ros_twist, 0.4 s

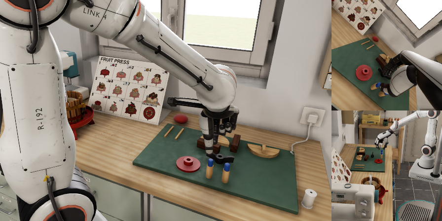R 553 2 143, 9 -2 -100, 86 50 7, 36, tips 21 38 177, 33 95 178, 9 95 178, -14 57 94, -31 55 85. Base. Camera -47 -375 582, 65 63 -42, 71 -71 3

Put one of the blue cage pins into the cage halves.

twist: {linear: {x: 0.010, y: -0.026, z: -0.002}, angular: {x: -0.02, y: -0.01, z: 0.01}}
gripper: {position: 0.036}
thumb: {thumb_x: 0.000, thumb_y: 0.000, thumb_z: 0.000}
index: {index_x: 0.000, index_y: 0.000, index_z: 0.000}
middle: {middle_x: 0.000, middle_y: 0.000, middle_z: 0.000}
ring: {ring_x: 0.000, ring_y: 0.000, ring_z: 0.000}
little: {little_x: 0.000, little_y: 0.000, little_z: 0.000}
cmd_vel: {linear: {x: 0.000, y: 0.000}, angular: {z: 0.000}}
